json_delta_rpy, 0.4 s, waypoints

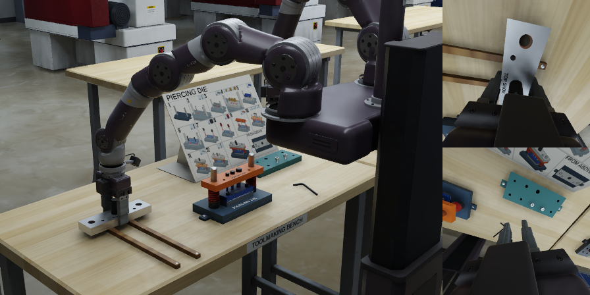R 453 -243 184, 0 0 -100, 54 -84 0, 24. L 529 339 26, 0 0 -100, 100 -1 0, 58. Base. Camera -702 1198 736, 66 -68 -33, -72 -69 0

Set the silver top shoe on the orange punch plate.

{"right": {"position": {"x": 0.1, "y": -0.3, "z": -0.1}}, "left": {"position": {"x": -0.1, "y": -1.2, "z": 8.7}, "rotation": {"roll": 0.0, "pitch": -0.2, "yaw": -0.3}, "grip": 0.51}, "base": {"forward": -0.3, "left": 0.3, "turn_left": 0.0}}
